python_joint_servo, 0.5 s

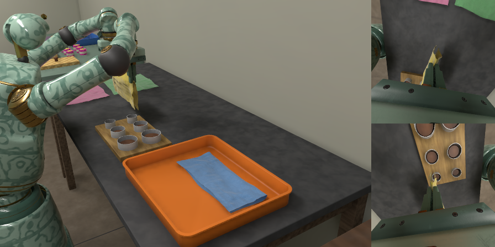R joints 140 30 -93 94 -107 124 -67, 537 -125 207, 0 0 -100, -100 2 0, 2. L joints 132 27 -83 90 -121 136 -76, 546 120 208, -2 0 -100, 100 -3 -2, 2. Torso joints 123. Base. Camera 79 -1372 606, 44 80 -41, 87 -50 -4
right.servo_j([2.438, 0.522, -1.620, 1.638, -1.870, 2.163, -1.163])
right.gripper.move(0.002)
left.servo_j([2.303, 0.474, -1.447, 1.569, -2.105, 2.378, -1.321])
left.gripper.move(0.002)
torso.move(0.123)
base.move(0.000, 0.000, 0.000)

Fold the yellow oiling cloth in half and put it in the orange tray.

right.servo_j([2.438, 0.522, -1.619, 1.640, -1.870, 2.162, -1.162])
right.gripper.move(0.004)
left.servo_j([2.304, 0.475, -1.447, 1.571, -2.104, 2.379, -1.320])
left.gripper.move(0.004)
base.move(-0.005, -0.131, -0.001)
